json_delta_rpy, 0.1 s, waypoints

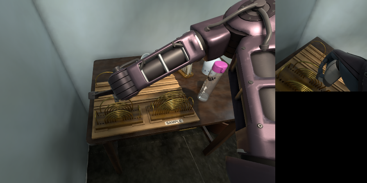R 467 -3 878, 9 12 -99, 100 -3 9, 0, tips 15 32 90, 16 42 91, 6 38 53, -8 35 47, -18 35 43. Base. Head -12 46. Camera 130 -18 1245, 68 -14 -72, -20 -98 0

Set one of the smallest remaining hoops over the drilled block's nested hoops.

{"arm": {"position": {"x": 0.4, "y": 0.0, "z": -4.0}, "rotation": {"roll": -0.6, "pitch": 0.1, "yaw": 0.5}, "thumb": {"thumb_x": 2.0, "thumb_y": 10.9, "thumb_z": -6.2}, "index": {"index_x": 1.8, "index_y": -9.0, "index_z": -7.1}, "middle": {"middle_x": 0.0, "middle_y": -0.8, "middle_z": 0.1}, "ring": {"ring_x": 0.0, "ring_y": 0.1, "ring_z": -0.2}, "little": {"little_x": 0.5, "little_y": -0.7, "little_z": 0.6}}, "base": {"forward": 0.4, "left": -0.3, "turn_left": 0.0}, "head": {"pan": 0.1, "tilt": 0.0}}
